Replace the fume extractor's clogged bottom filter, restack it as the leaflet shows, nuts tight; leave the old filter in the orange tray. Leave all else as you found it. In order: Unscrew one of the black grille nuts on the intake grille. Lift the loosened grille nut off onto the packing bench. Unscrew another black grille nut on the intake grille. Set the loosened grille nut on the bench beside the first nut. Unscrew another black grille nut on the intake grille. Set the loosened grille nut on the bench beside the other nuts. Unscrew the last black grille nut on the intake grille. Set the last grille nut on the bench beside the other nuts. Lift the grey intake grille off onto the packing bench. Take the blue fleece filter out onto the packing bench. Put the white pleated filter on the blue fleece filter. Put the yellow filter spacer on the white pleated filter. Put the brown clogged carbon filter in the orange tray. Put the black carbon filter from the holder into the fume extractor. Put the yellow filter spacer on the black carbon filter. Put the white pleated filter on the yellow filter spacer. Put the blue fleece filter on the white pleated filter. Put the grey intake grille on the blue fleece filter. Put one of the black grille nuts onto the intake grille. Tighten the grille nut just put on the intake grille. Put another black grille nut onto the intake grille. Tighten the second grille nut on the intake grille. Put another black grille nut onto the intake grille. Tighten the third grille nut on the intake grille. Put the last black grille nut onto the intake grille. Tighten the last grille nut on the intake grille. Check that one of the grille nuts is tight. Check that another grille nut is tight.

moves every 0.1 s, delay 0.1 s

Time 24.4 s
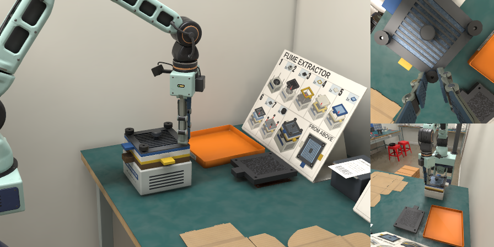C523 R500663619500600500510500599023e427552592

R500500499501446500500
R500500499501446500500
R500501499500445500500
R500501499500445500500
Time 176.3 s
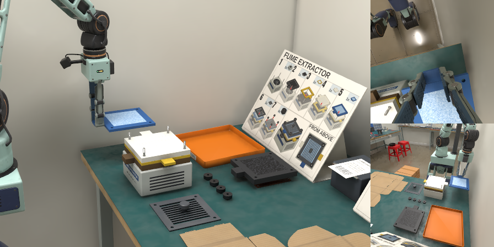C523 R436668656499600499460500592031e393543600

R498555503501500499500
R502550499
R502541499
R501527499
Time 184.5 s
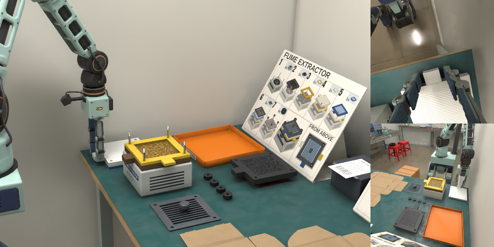C523 R435694657500600500460500592052e397554619

hold
R500499500
R500490500
R500480500500499500500
R500468500500492500500
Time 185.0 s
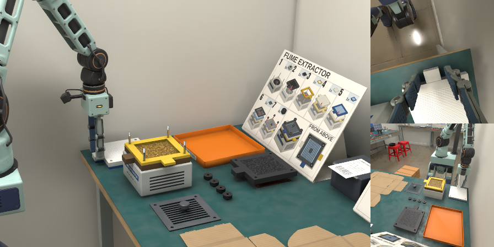C523 R435691657500600500460500591052e397553618

R501458499500484500500
R505451495500477500500
R511449489500472500500
R521455479499470500500
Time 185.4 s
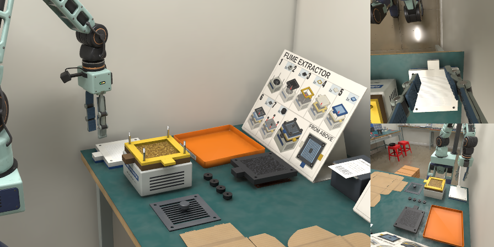C523 R436672656500600501436500577052e394545606

R530466471499470500500
R538477466500470500500
R542486462500470500500
R543490461499470500500
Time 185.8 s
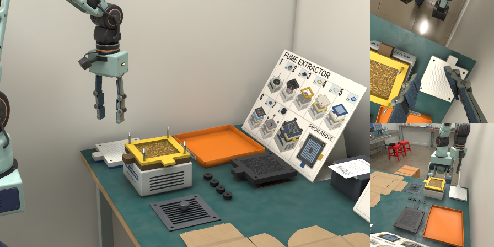C523 R450658643500600501409499541052e395541592

R542490461499470499500
R541490461499470499500
R541490462499471499500
R542492462500470499500e515504501
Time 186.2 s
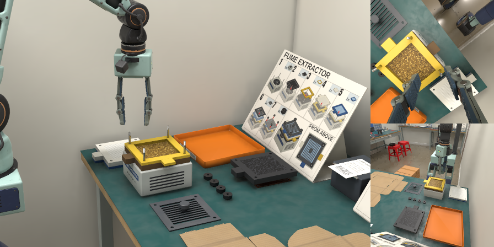C523 R468654625500600501400500497052e400541588

R540496463500472499500
R537508466499479499500
R531522471499488499500
R520533482
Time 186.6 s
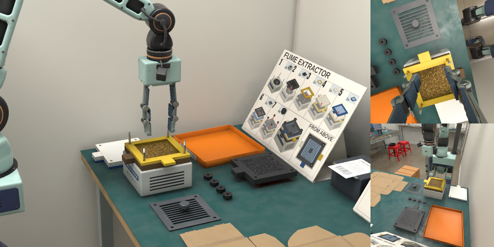C523 R485655609499600500408500462052e409543589

R510535492
R503526498
R501514500
R499506500
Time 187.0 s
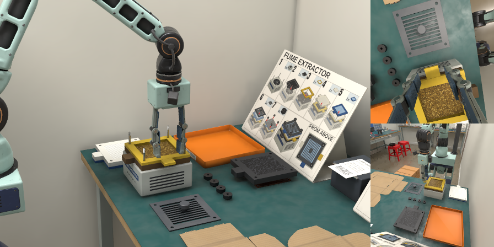C523 R489667606500600500408500460052e418547592

hold
hold
hold
R501506501500499500500
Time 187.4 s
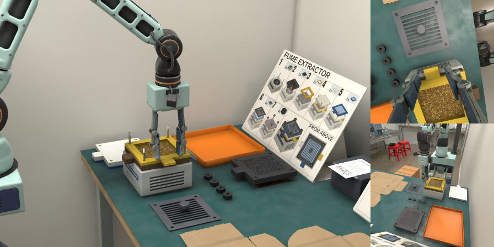C523 R489668606500600500408500460052e418547592

R501512501
R501512500
R500509500
hold
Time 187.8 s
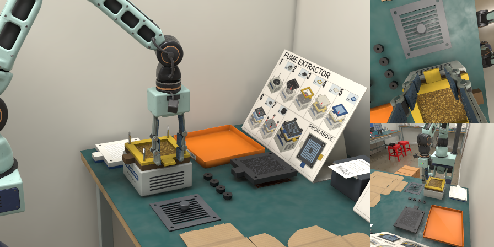C523 R489673606500600500409500459052e420549593

hold
R500500500
R500500500500500500468
hold
hold
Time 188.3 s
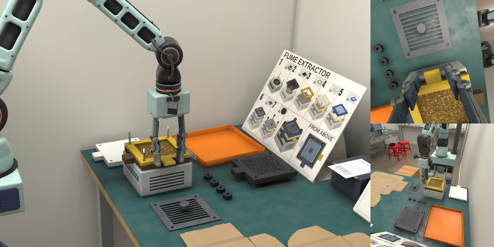C523 R489673606500600500409500459049e421549594

hold
hold
hold
hold
